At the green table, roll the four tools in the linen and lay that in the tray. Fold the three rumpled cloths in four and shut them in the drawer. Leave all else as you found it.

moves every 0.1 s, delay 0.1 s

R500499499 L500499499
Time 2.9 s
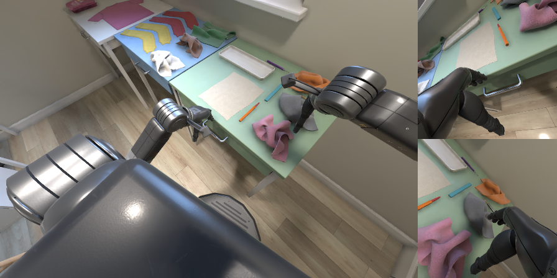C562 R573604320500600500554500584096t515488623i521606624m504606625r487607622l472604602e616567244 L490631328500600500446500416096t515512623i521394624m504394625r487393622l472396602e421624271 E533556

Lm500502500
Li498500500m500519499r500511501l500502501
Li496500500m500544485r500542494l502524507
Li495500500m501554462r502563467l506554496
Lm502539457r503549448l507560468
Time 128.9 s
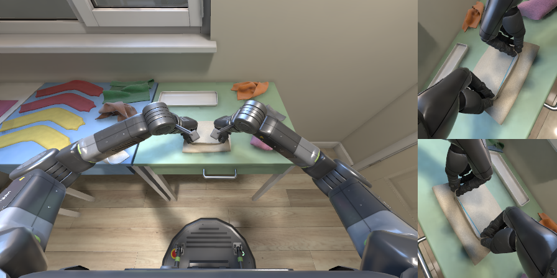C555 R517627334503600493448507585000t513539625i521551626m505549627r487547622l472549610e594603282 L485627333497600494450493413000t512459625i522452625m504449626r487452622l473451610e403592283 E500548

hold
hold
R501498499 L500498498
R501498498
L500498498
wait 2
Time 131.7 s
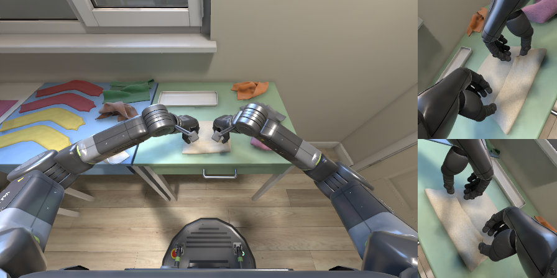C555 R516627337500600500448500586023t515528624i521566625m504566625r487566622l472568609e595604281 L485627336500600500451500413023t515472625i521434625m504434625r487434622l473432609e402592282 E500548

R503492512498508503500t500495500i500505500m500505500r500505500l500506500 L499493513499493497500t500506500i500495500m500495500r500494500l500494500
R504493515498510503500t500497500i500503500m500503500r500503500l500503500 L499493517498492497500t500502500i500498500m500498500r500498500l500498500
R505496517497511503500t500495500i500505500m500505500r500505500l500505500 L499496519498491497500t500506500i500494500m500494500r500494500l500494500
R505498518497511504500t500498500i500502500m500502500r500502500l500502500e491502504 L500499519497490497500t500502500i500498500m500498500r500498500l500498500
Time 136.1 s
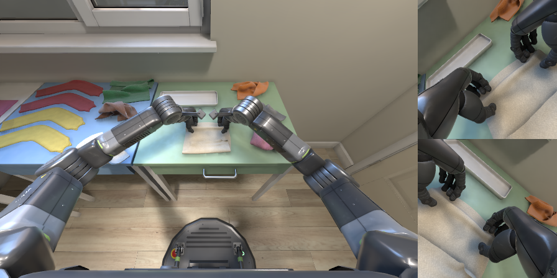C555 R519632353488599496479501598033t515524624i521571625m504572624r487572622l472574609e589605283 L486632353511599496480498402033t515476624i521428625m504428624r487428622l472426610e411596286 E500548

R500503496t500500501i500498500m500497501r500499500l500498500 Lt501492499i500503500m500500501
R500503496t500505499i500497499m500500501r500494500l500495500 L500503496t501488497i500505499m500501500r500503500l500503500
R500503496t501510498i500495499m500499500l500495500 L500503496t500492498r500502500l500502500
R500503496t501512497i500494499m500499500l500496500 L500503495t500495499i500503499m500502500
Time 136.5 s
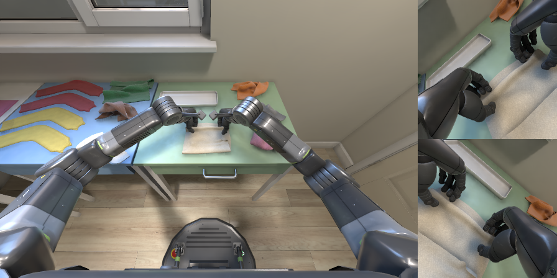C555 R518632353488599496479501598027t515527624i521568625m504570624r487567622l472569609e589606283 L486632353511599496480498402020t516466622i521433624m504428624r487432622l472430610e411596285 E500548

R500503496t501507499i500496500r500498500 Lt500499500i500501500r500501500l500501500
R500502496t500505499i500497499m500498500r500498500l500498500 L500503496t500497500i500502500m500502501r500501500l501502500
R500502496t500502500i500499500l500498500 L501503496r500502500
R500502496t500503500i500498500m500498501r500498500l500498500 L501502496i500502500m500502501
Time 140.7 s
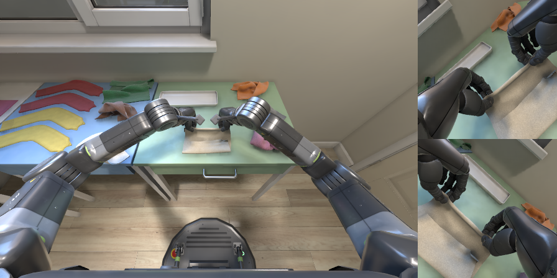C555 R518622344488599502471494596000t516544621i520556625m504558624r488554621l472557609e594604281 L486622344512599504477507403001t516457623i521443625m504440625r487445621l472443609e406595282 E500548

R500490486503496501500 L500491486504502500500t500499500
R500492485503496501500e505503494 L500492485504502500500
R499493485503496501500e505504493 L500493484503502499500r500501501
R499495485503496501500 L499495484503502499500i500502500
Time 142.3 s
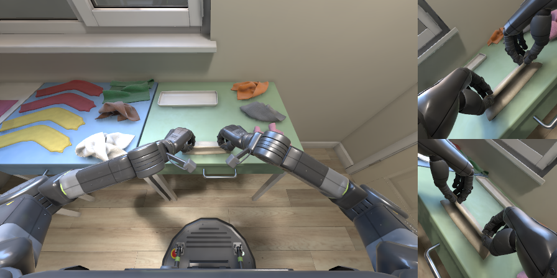C555 R517624322478596516451475584000t516544622i520557625m504558624r488554621l472556609e609608264 L486624321516596525469529409000t516456623i521443625m504442625r487446622l472444609e395601267 E500548

R500506493502497501500i500494498 L500506493502501499500
R500504495 L500504495
R500501497501499501500 L500502497
hold
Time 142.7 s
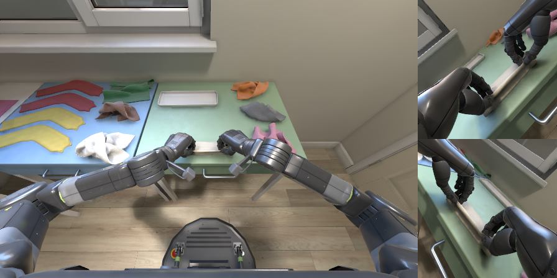C555 R517626320477596517449473581000t516544622i521557625m504558624r488554621l472556609e611608261 L486626319517595526468531410000t516456623i521443625m504442625r487446622l472444609e394602264 E500548

hold
hold
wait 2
L500499500
hold
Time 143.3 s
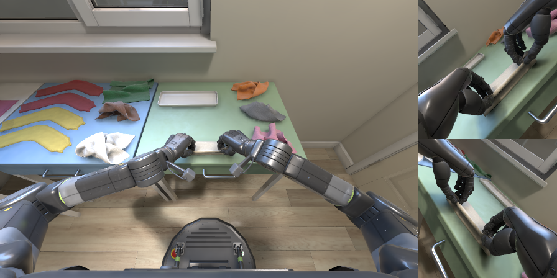C555 R517626320476596517449472581000t516544622i521557625m504558624r488554621l472556609e611608261 L486626319517595526468531410000t516456623i521443625m504442625r487446622l472444609e394602264 E500548

L500499500
L500499500
hold
hold
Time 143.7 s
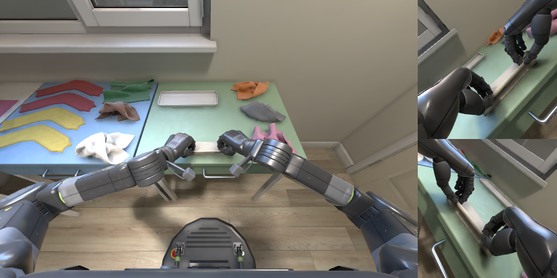C555 R517626320476596517449472581000t516544622i521557625m504558624r488554621l472556609e611608261 L486626319517595526468531410000t516456623i521443625m504442625r487446622l472444609e394602264 E500548

hold
hold
hold
hold
hold
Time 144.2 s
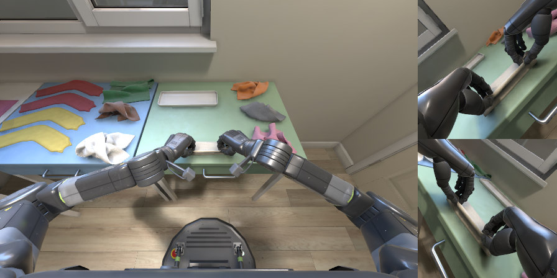C555 R517626320476596517449472581000t516544622i521557625m504558624r488554621l472556609e611608261 L486626319517595526468531410000t516456623i521443625m504442625r487446622l472444609e394602264 E500548

hold
hold
R500501497501500500500 L500500497501500500500
R500503495501499500500 L499501495503500500500
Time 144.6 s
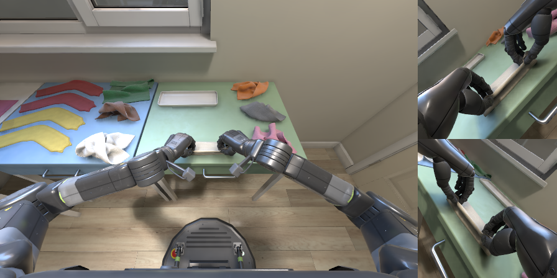C555 R517626320476595518449472581000t516544622i521557625m504558624r488554621l472556609e611608260 L486626319517595527468531410000t516456623i521443625m504442625r487446622l472444609e394602264 E500548

R500504493501499500500 L499503493503500499500
R500503494502498501500 L500503493503500499500
R500504494502498501500 L500504493
R500505495502498501500 L500504494502501499500
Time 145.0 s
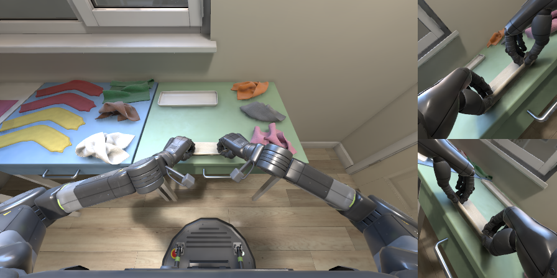C555 R517628318475595519447470579000t516544622i521557625m504558624r488554621l472556609e612609258 L486628317518594530468535412000t516456623i521443625m504442625r487446622l472444609e393604260 E500548

R500505495502498501500 L500505495503500499500
R501504496502498501500 L500504496
Rr500499500 L500503497
R500500499 L500500499
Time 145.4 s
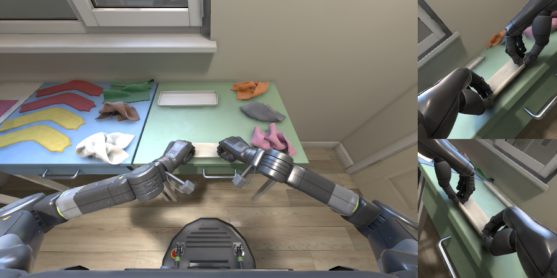C555 R517630317473594521446468577000t516544622i521557625m504558624r488554621l472556609e614609255 L486630315519593533469537413000t516456623i521443625m504442625r487446622l472444609e393605258 E500548

hold
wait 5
R500499501
hold
hold
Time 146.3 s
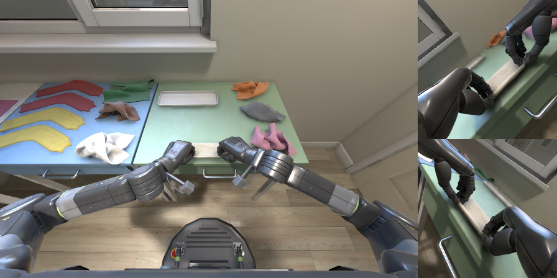C555 R517630317473594521446468577000t516544622i521557625m504558624r488554621l472556609e614609256 L486630315519593533469537413000t516456623i521443625m504442625r487446622l472444609e393605258 E500548

hold
R500499498 L500499498t500499500m500501500
L499499498t500503500i500501500m500499500r500497500l500498500
R501498498t500502500i500496499r500502501l500502500 L499498497t499508501i500498500r500494500l500494500
R502498498t500494502i500501500m500502501r500506501l500506500 L499498497t499509501
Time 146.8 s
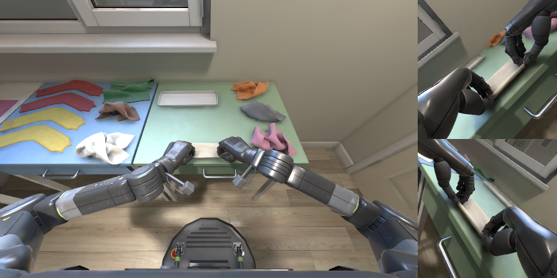C555 R517630316473594521446468577000t516544622i521557625m504558624r488554621l472556609e614609255 L485630315519593533469537413001t515458623i521443625m504441625r487445622l472443609e392605257 E500548

R502497497t499488502i500506500m500505501r500509500l500508500 L499498497t500510501i500495500m500496500r500493500l500493500
Rt499489502i500504501m500503501r500505500l500505500 L499498497t500505500i500497500m500498500r500497500l501497500
R501498498t500489501i500507501m500506500r500507500l500507500 L499498497t500506500i500494500m500494500r500494500l501494500
R501498498t500496500i500503500m500502500r500503500l500503500 L499498497t500503500i500497500m500497500r500497500l500497500
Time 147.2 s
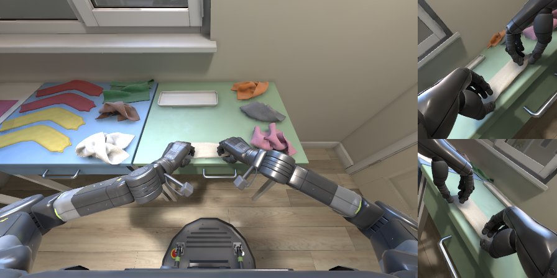C555 R518629316473594521446467577013t515533624i521561626m504562625r488561622l472563609e614608255 L485629314519593533469537413014t515468624i521438625m504438625r487438622l472436609e392605257 E500548

R502498498t500494500i500506500m500506500r500507500l500507500 L499498497t500506500i500494500m500494500r500494500l500494500
R501498498
R501498498
Rr500501500 L500499499
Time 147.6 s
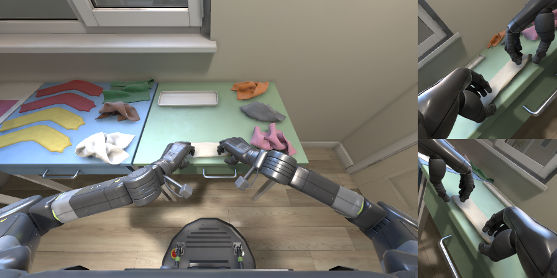C555 R518628315473594521446468577026t515527624i521567626m504568625r488569622l472571609e615608254 L485629313519593533469537413027t515474624i521432625m504432625r487432622l473430609e391604256 E500548

hold
Rt500499500
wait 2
R498497502 L501497502
R497494504 L502494505
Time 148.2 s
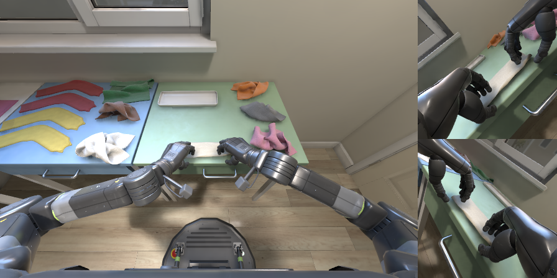C555 R518628315473594521446468577028t515525624i521568626m504568625r488569622l472571609e615608255 L485628313519593533469537413028t515475624i521432625m504432625r487431622l473429609e392604257 E500548

R496491508e494502508 L503490509501501500500
R495490510500500501500r500499500l501499500 L504489512
R494492513t500501500m500499500 L504490514500501500500t501496499e504494514
R495494515499500500500i500499500r500499500l500499500 L504494515t500499500m500501500r500501500l500501500e504494515
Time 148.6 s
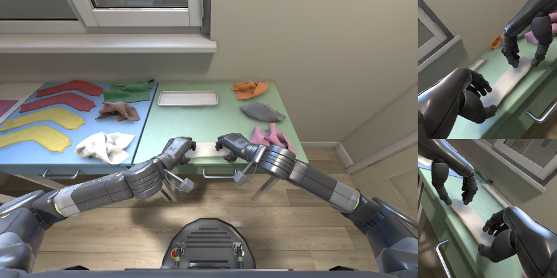C555 R516625319472594521446467577028t515525624i521568626m504568625r488568622l473570609e612608259 L486625318519592533468538413027t515474624i521432625m504432625r487431622l473429609e393603261 E500548

R496497516t501504499i500497499 L505496516499501500500t500498500m500500501e504495513
R496499516t500501500i500499500m500499500r500499500l500499500 L505498516498501500500t500494499i500502500m500501500r500502500l500502500
R496499515t500503500i500498500 L504498517498502500500t500501500i500499500m500499500r500501500
R497500515500500499500t501507499i500496499m500498499 L504500516t500498499i500501500m500502499
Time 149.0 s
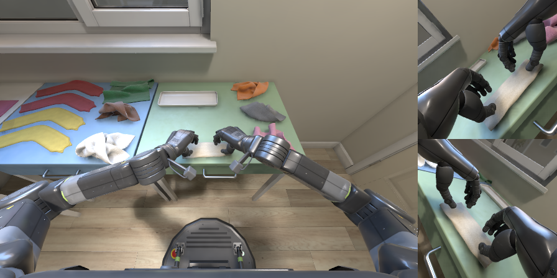C555 R514625325473594520446468578024t515528624i521566625m504567625r488567622l472570609e609608263 L488624324520593530466535413022t515470623i521432625m504432625r487433622l473431609e395602266 E500548

R497502512t500499501i500501500m499500500 L503502513500501501500t500503501i500500501m500501500
R498504509t500497501i500502500 L503505509500501501500t500499500i500501500
R499505505 L501505506t501493499i500503499m500501500
R500504503 L501504503t500501501i500501500
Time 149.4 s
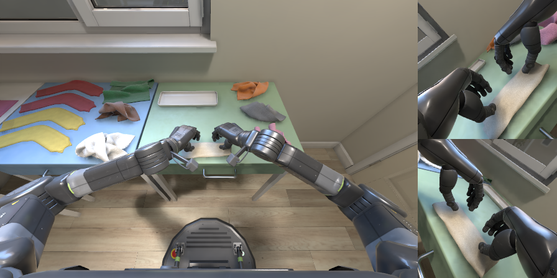C555 R514626330474595519445469578024t515528625i521566625m504567625r488567622l472569609e607608266 L489626329519594530465535413021t515469623i521434625m504433625r487433622l473431609e397602268 E500548

L500502501
R500501499
R500500499 L500499499
Lt500501500
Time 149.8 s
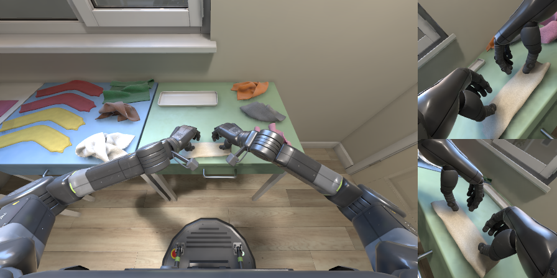C555 R514627330474595520445469578024t515527625i521566625m503567625r488567622l472569609e607608265 L489627329519594530465535413023t515472625i521433625m504434625r487433622l473431609e397602268 E500548

hold
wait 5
L500500499
R500500499
L500500499
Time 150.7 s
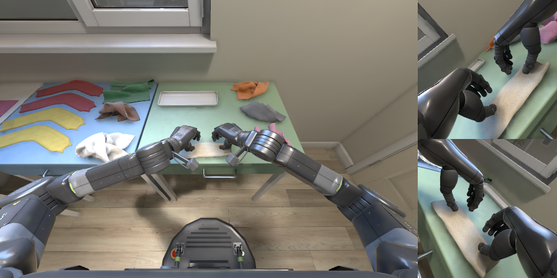C555 R514627330474594520445469578024t515527625i521566625m503567625r488567622l472569609e607608265 L489627329519594530465535413024t515473625i521433625m504434625r487433622l473431609e397602268 E500548

R500501499 L500500499
hold
L500500499
hold
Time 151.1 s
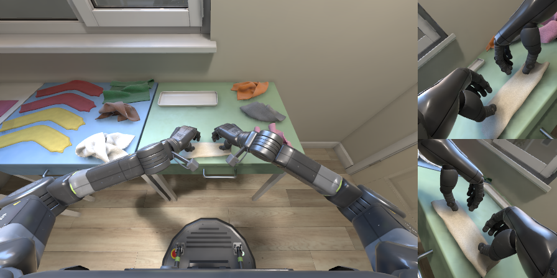C555 R514628330474595520445469578024t515527625i521566625m503567625r488567622l472569609e607608265 L489627329519594530465535413024t515473625i521433625m504434625r487433622l473431609e397602268 E500548

hold
R500500498 L500499498
R500500496 L501500496
R500500495 L500500495
R500500494 L500500494
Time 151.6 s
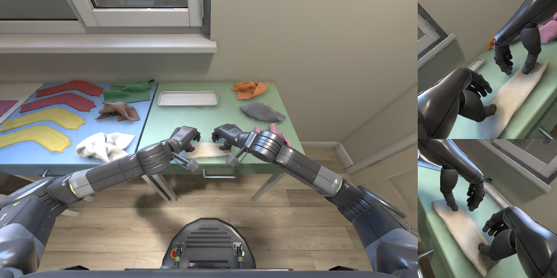C555 R513628329474594520445469578024t515527625i521566625m503567625r488567622l472569609e607609265 L489628328519594530465535413024t515473625i521433625m504434625r487433622l473431609e397603267 E500548

R500500494 L500500494
R500500494 L501500494
R500500494 L500500494
R500501494 L500500494
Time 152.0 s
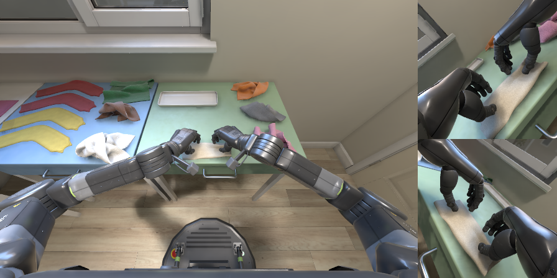C555 R513628327474594520445469578024t515527625i521566625m503567625r488567622l472569609e608609263 L490628326519593530465535413024t515473625i521433625m504434625r487433622l473431609e397603266 E500548

R500501495
hold
L500499499
hold
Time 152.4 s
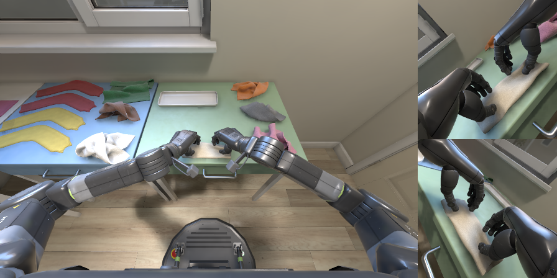C555 R513629326474594520445469578023t515528624i521566625m503567625r488567622l472569609e608609263 L489628325519594530465535413024t515473625i521433625m504434625r487433622l473431609e396603266 E500548

Rt500498500
R500499500
R500500502 L500501501
R500500505 L500502503
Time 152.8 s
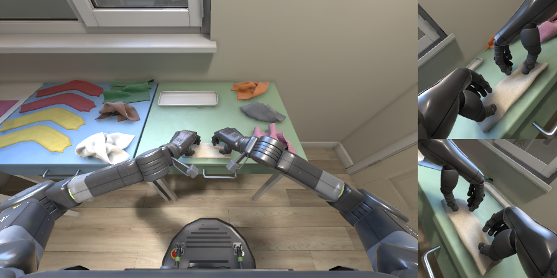C555 R513629326474595520445469578024t515528624i521566625m503567625r488567622l472569609e608609263 L489628325519594530465535413024t515473625i521433625m504434625r487433622l473431609e396603266 E500548

R499500507 L500502505
R500500507 L500501506
R500500506t499499500 L500500506
R500500506 L500500505
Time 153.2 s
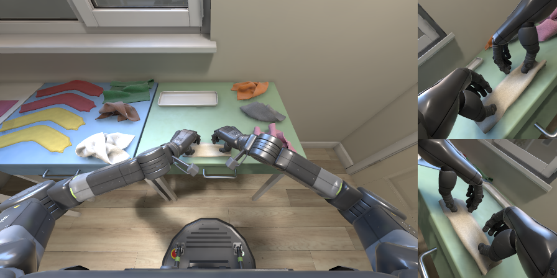C555 R513629329474595519445469578025t515527624i521566625m503567625r488567622l472569609e607609264 L489629327519594530465535413024t515473625i521433625m504434625r487433622l473431609e397603266 E500548

R500500507 L500500505
R500500507 L500500506
R500500507 L500499506
R500500506 L500499506
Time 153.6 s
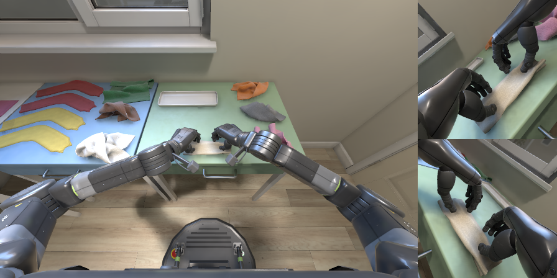C555 R513629332474595520445469578025t515527624i521566625m503567625r488567622l472569609e607608266 L489630330519594530465535413024t515473625i521433625m504434625r487433622l473431609e397603267 E500548

R500500507 L500500506
R500500507 L500500506
R500500507 L500500506
R500500506 L500500506
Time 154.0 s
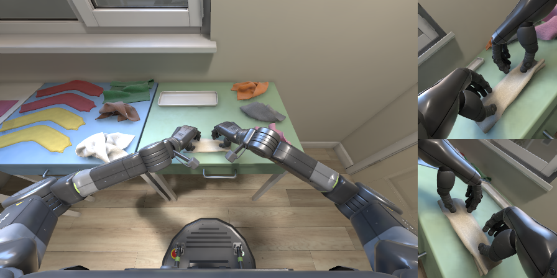C555 R513629335474595519445469578025t515527624i521566625m503567625r488567622l472569609e606608268 L489630332519594530465535413024t515473625i521433625m504434625r487433622l473431609e398603268 E500548

R500500506 L500500506
R500500507 L500500506
R500500507 L500500506
R500500507t500500501 L500499506t500501499
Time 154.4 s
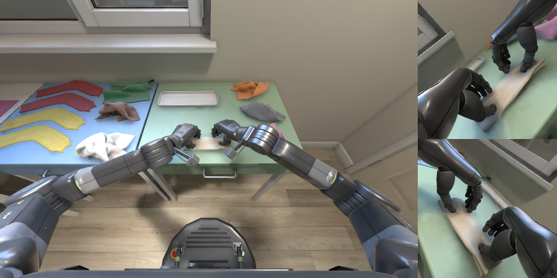C555 R513630337474595519445469578025t515527624i521566625m503567625r488567622l472569609e605607269 L489630335519594530465535413024t515473625i521433625m504434625r487433622l473431609e399603269 E500548

R500500507 L500499506
R500500506 L500499505
R500500503 L500500503t500501500
hold
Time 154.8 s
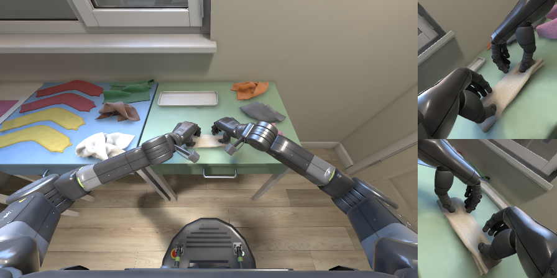C555 R513630340474595519445469578023t515528625i521566625m503567625r488567622l472569609e605607270 L489630337519594530465535413024t515473624i521433625m504434625r487433622l473431609e399602270 E500548

Rt499498500
R500500500500500500500 Lt500500501
hold
Rt499498500
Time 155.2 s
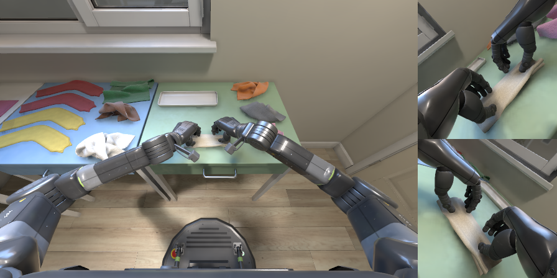C555 R513630340474595519445469578024t515528625i521566625m503567625r488567622l472569609e605607271 L489630337519594530465535413024t515473624i521433625m504434625r487433622l473431609e399603270 E500548

Rt499498500
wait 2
Rt498497500
hold
R500498499t499499500m501499500r500499500l500499500 L500498499i500501500
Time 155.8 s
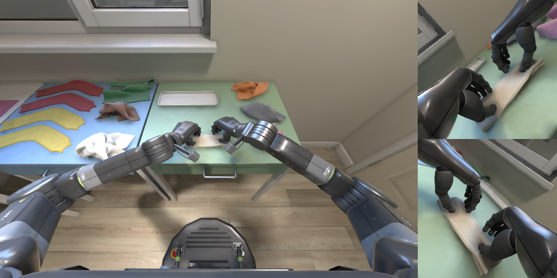C555 R513630340474595519445469578025t515527624i521566625m503567625r488567622l472569609e605607271 L489630337519594530465535413024t515473624i521433625m504434625r487433622l473431609e399603270 E500548

R500494499500501500500 L500495499499499500500t500499500
R501490500499503500500m501500500r500497500l500497500 L500491499498498500500t500498500r500504500l500504500
R502488500498505499500t501505499i500498500m500499500r500495500l500495500 L500487500497497500500t500499500r500501500l500501500
R503489500496507498500t500501500i500500501m499500500r500498500l500498500 L499487500496496501500t500499500r500503500l500503500
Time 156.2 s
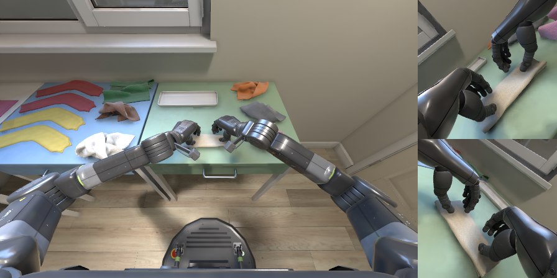C555 R514627340475595518448471580023t515528624i521566625m505566625r488564622l472566609e604606271 L489628337518594528467532411022t515471624i521434625m504434625r487435622l472433610e400602271 E500548

R503493499495509497500t501504500i500498500m500499500r500497500l500497500 L497490500494495501500t500494499i500503500m500501500r500504500l500504500
R504497500494510497500t500499501m500499500r500501500l500501500 L496495500493494501500t500499500i499500500m500500501r500502500l500501500
R504499500494511498500t500501500i500497499 L495498501493493501500t500496499i500502499m500501500r500499500
R505499500494511498500t500505498i500495499m500498499r500501500l500500499 L495499502493493501500t500501500i500502500m500501500r500499500l500499500
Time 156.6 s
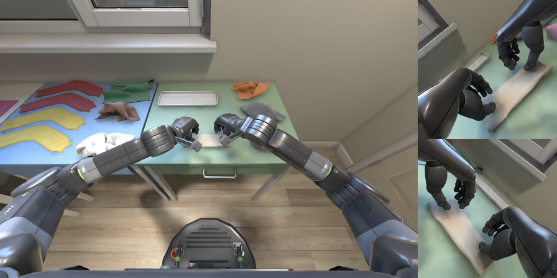C555 R516626340481597514459479589020t515529624i521564625m504565625r488563622l472565610e601606274 L488625337515597520474524406018t515468624i521436625m504434625r487437622l472435610e402601274 E500548

R505499500494511498500t500501500i500501500m499500500r500499500l500499500 L495499502492494501500t500499500i500501500
R505499500494511498500t500503500i499500500m500499500r500498500l500498500 L495499502492494501500t500496499i500502500m500501500r500502500l500501500
R505499500493511498500t500498501i500501501l500499500 L495499502492493500500t500500501m500504500
R505499500493511499500t500499500i500501500m501500500r500498500l500499500 L495499502493493500500t500498500m500501500r500502500l500502500
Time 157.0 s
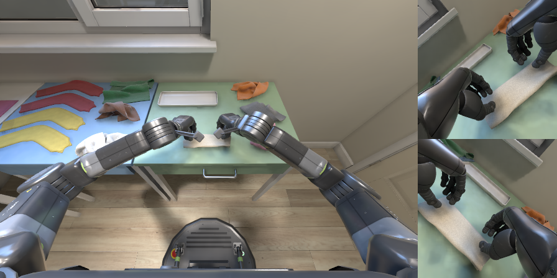C555 R518626340485599508473488596016t515532624i520563625m504564625r488562622l472564609e598607276 L486626338513599511483513402014t515466624i521438625m504436625r487438622l472435610e404600277 E500548

R505499500493510499500t500504499i500498500m500499500l500499500 L494499502493493500500t500501501m500501500
R506500500494510499500t500503500i500496500m500496500r500498500l500498500e490502505 L494499502493493500500i500499500r500502500l500502500
R505499500494511499500t500502500i500499500m499500500r500499500 L495499502493493499500t500496499i500501500m500502500
R505500500494510500500t500498501i500499500m500499500r500499500 L495499502493493499500t500498500i500503500m500504500l500502500
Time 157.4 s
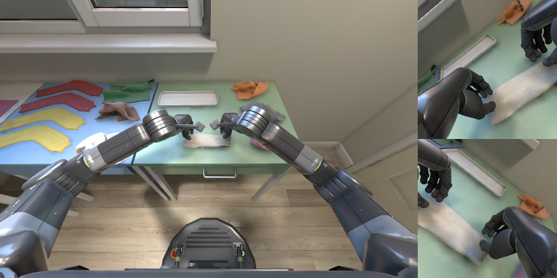C555 R520626340486599501487498599012t515534624i521560625m504562625r488560622l472562609e594607278 L483626339513599502492503400013t515466624i521438625m504438625r487440622l472438610e406599279 E500548

R505499501494509500500t500499500 L496499501493494499500t500496499i500501500m500501500
R504499500495507500500t500504499i500497499m500498500r500499500l500499500 L496499500495495500500t500501500m500501500r500501500
R502499499497506500500t500502500i500498500m500497500 L497499500497497500500t500499500
R502499499498504500500t500503500i500499500m500499500 L498499500498498500500t500495498i500503499m500502499
